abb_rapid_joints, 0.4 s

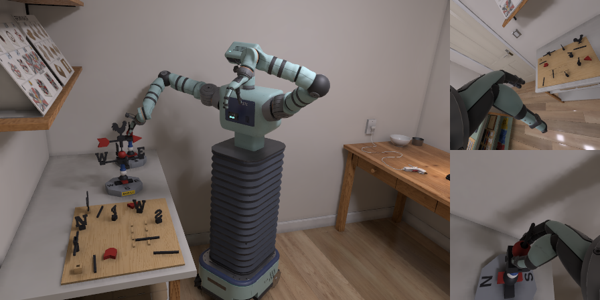R joints 66 101 -91 113 91 -111 -146, 337 -596 188, 31 -37 -87, -67 -74 8, 31, tips 13 16 104, 18 59 105, 4 60 105. L joints 116 81 -68 116 130 -109 98, 421 199 502, 0 0 -100, -100 0 0, 81, tips 13 10 103, 18 -89 104, 3 -90 105. Torso joints 299. Base. Camera 1529 1013 807, -75 -57 -34, -62 79 4
T_ROB_R: MoveAbsJ [66.1,101.3,-91.1,113.3,91.1,-111.3,-146.1], vmax, fine, tool0;
T_ROB_R: g_MoveTo 30.7;
T_ROB_R: Set_thumb [12.6,16.2,104.5];
T_ROB_R: Set_index [18.4,59.1,105.3];
T_ROB_R: Set_middle [3.5,60.0,105.2];
T_ROB_L: MoveAbsJ [116.5,80.8,-68.5,116.0,130.1,-108.9,98.0], vmax, fine, tool0;
T_ROB_L: g_MoveTo 80.6;
T_ROB_L: Set_thumb [12.7,10.3,103.3];
T_ROB_L: Set_index [17.8,-89.0,104.3];
T_ROB_L: Set_middle [3.4,-89.5,105.2];
Set_torso [299.1];
Set_base [0.0,0.0,0.0];

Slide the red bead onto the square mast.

T_ROB_R: g_MoveTo 45.4;
T_ROB_R: Set_thumb [12.5,7.6,104.5];
T_ROB_R: Set_index [18.4,69.6,105.3];
T_ROB_R: Set_middle [3.5,69.6,105.2];
Set_base [-0.1,-0.1,0.0];
